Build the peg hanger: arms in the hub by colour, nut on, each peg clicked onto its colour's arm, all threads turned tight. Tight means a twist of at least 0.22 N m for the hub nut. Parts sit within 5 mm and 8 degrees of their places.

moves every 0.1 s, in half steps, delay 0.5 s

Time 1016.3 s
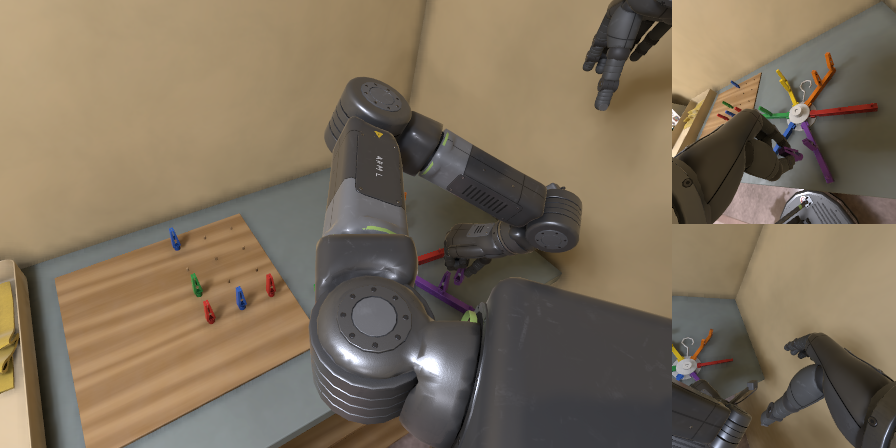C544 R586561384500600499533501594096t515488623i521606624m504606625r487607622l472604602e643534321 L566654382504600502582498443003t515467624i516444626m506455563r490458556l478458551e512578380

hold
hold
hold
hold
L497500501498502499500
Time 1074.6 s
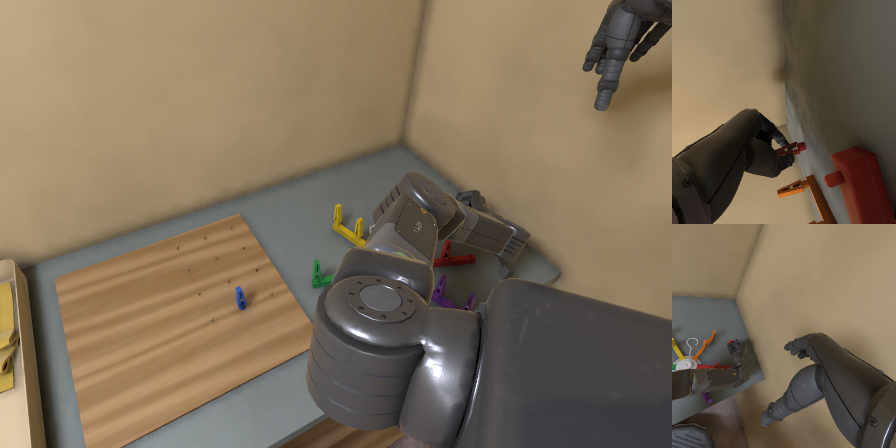C544 R586561384500600499533501594096t515488623i521606624m504606625r487607622l472604602e643534321 L574677447431547556439503421001t515464625i515439626m507455562r490457556l478458551e532610372

Lt501492497i502510497
Lt500497499i500503499
Lt500501500i500499500
Lt500501500i500499500
Lt500502500i500498500
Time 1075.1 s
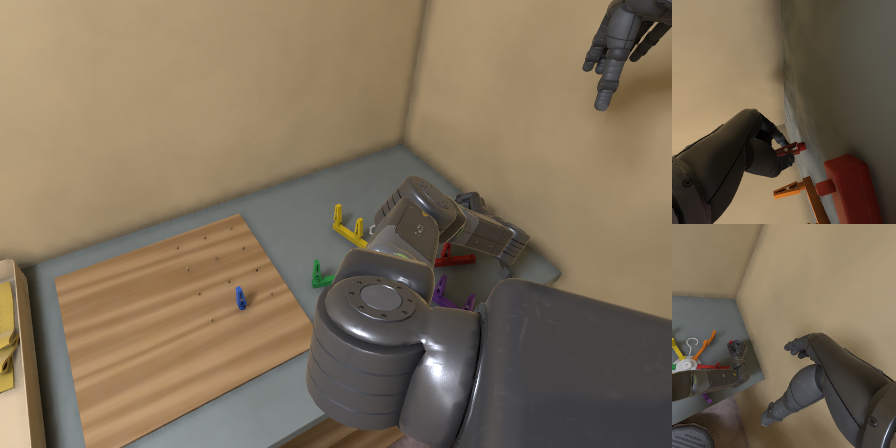C544 R586561384500600499533501594096t515488623i521606624m504606625r487607622l472604602e643534321 L574679447432548555439505421001t515464625i515439626m507455562r490457556l478458551e533611371

Lt501502500i500498500
Lt501507500i500495500m500500502r500501501l500501501
Lt500510500i499493500m500503504r500501502l500500503
Li500495500m499501509r500502506l501502505
Lm499500508r500501504l500501503
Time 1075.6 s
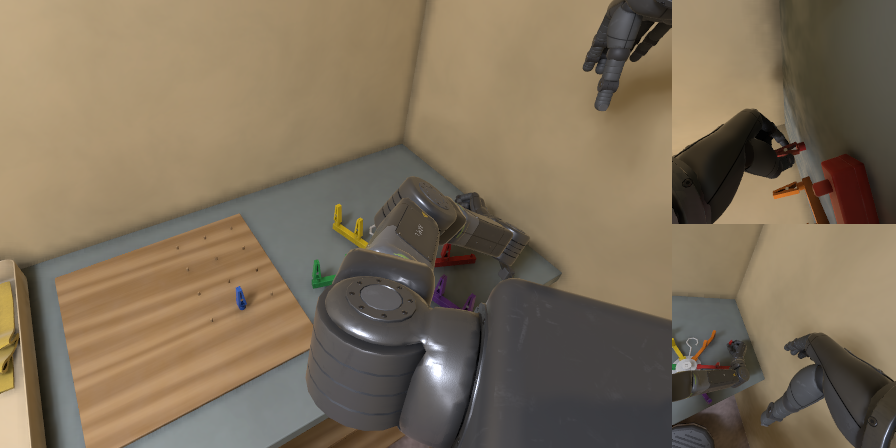C544 R586561384500600499533501594096t515488623i521606624m504606625r487607622l472604602e643534321 L574679447432548555439505421004t515465625i515437626m507455562r490457556l478458551e533612371

Lm500499506l501502504
Lr500502503
Lm500500502r500502503l501501503
Lm500500502r500501503
Lr500500502l500500502
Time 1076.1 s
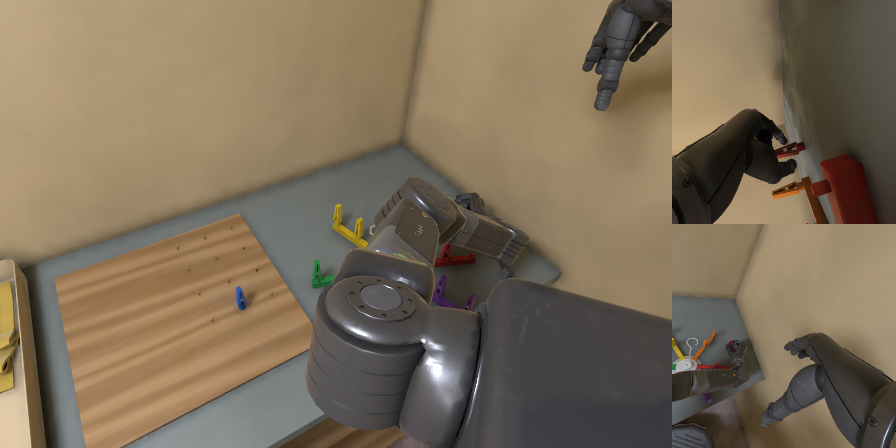C544 R586561384500600499533501594096t515488623i521606624m504606625r487607622l472604602e643534321 L574679447432548555439505421015t515474625i515430626m507458567r490459558l478459554e533612371

hold
Lr500499501
Lr500499501
hold
hold
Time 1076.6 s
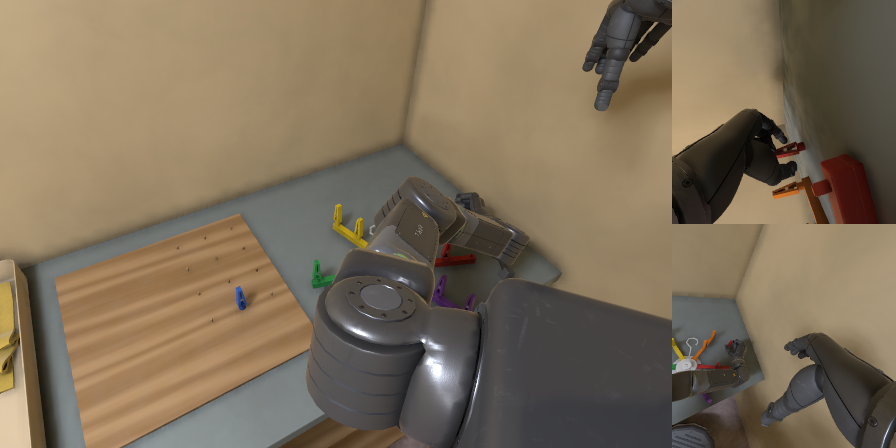C544 R586561384500600499533501594096t515488623i521606624m504606625r487607622l472604602e643534321 L574679447432548555439505421018t515476625i515430626m507457574r490461564l479461559e533612371

L499488497
L499474497498500499500
L498450499495500496500
L497434501490500489500e465446528
L496438503478498472500e446440530
L494454504465498457500e430448526
L490474506452498442500e411466520
L489482508444498431500e405478513
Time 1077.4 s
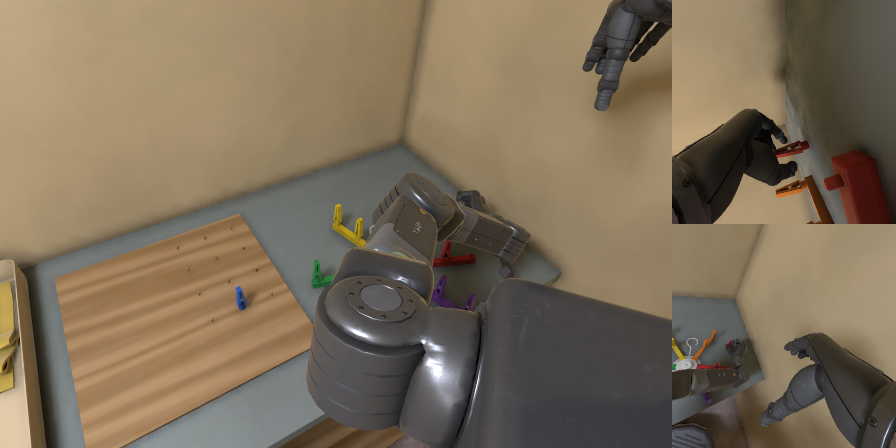C544 R586561384500600499533501594096t515488623i521606624m504606625r487607622l472604602e643534321 L574677446432548555439504421018t515476625i515430626m507457574r490460566l479461560e532610372

L489490510444498427500e412492504
L489490510447498430500
L489492508455500441500
L493496506466500455500
L497498501481500471500
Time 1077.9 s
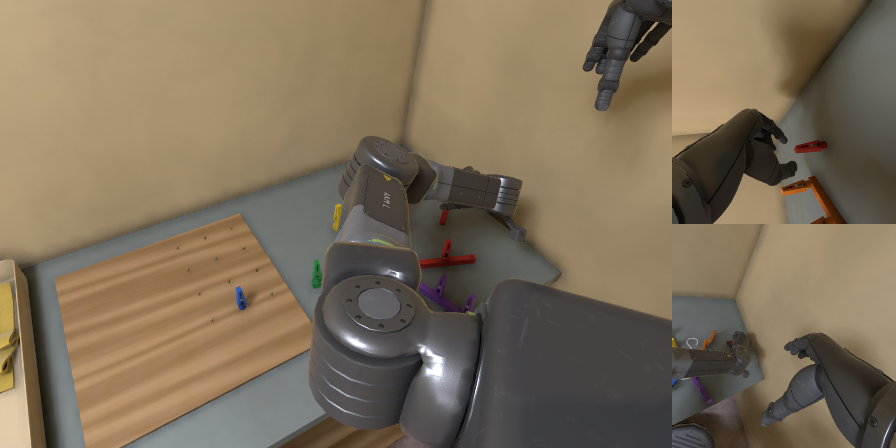C544 R586561384500600499533501594096t515488623i521606624m504606625r487607622l472604602e643534321 L573667447452579538441502419018t515476625i515430626m507457574r490460566l479461560e518599378

L500498500489498486500
hold
hold
hold
hold
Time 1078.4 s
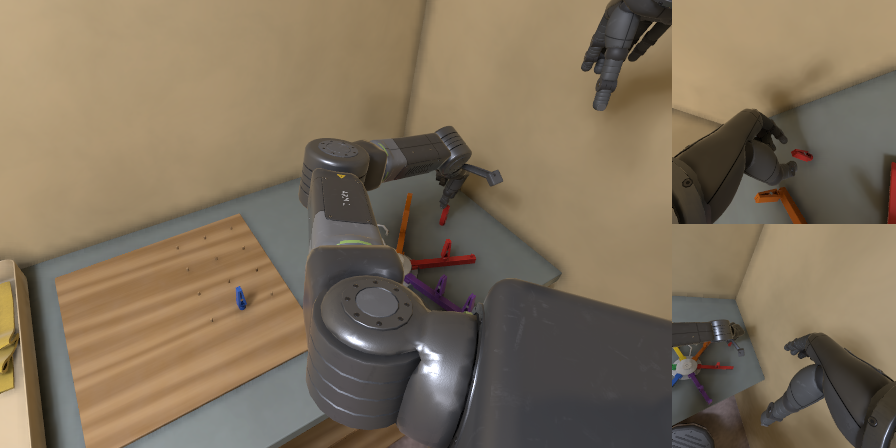C544 R586561384500600499533501594096t515488623i521606624m504606625r487607622l472604602e643534321 L573667448496600503442500418018t515476625i515430626m507457574r490460566l479461560e502599378

hold
hold
L503498495
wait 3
L501502498500504500500
L500508500
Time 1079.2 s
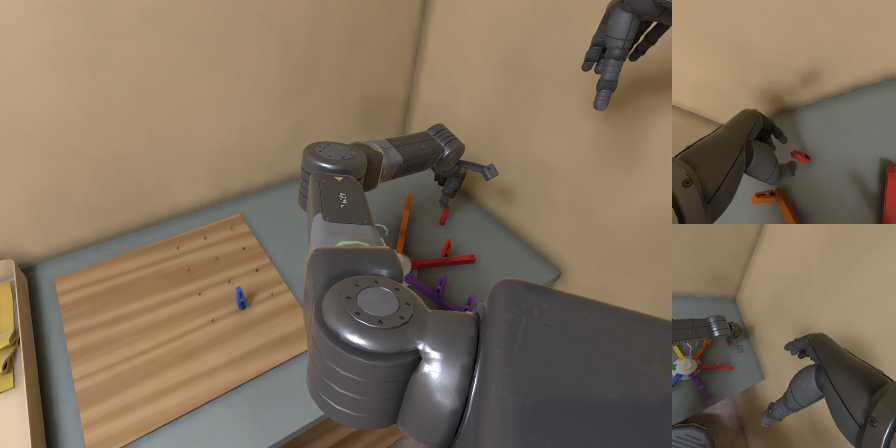C544 R586561384500600499533501594096t515488623i521606624m504606625r487607622l472604602e643534321 L573667448500600500443500418018t515476625i515430626m507457574r490460566l479461560e501600378

L501522498500504500500
L502532496t500497500i499504500
L502536496502502501500t501494500i500506500
L501530498t500495500i500506500
L501518498t500495500i501507500
Lt500496500i501507500
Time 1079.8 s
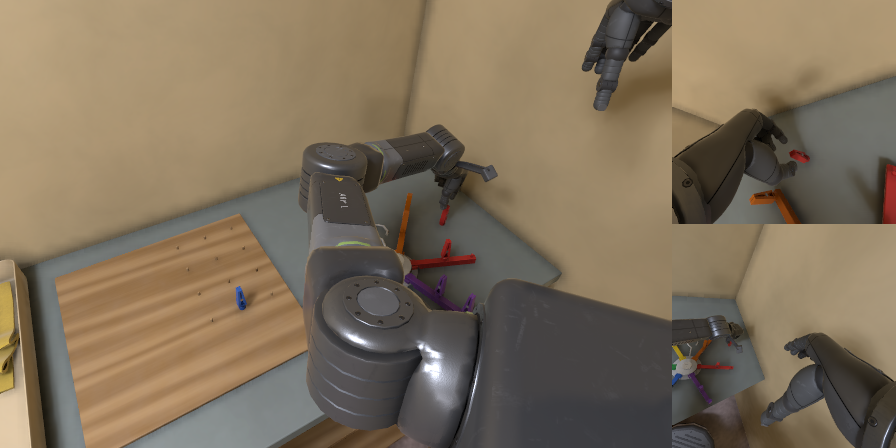C544 R586561384500600499533501594096t515488623i521606624m504606625r487607622l472604602e643534321 L573668448500600500441499419018t515476625i515430626m507457574r490460566l479461560e501601378

L502498496t500496500i501507500
Lt500495500i501507500
Lt500495500i501507500
Lt500497499i500504498
Lt501493497i501508496m500500498r500500499l500500498
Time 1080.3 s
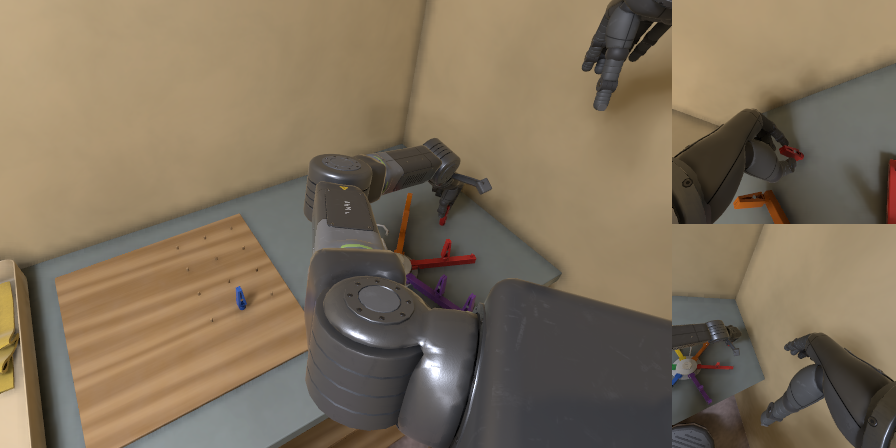C544 R586561384500600499533501594096t515488623i521606624m504606625r487607622l472604602e643534321 L573676448500600500440500420009t515471625i515436626m507457574r490460566l479461560e503605377

Lt501489496i502511495m500500497r500500497l501500497
Lt501488496i502511496m500500497
L501490498m500500497r500500497l501499497
L502480496m500500497r500500497
L505466489501506498500i501512496m500500497l501500498
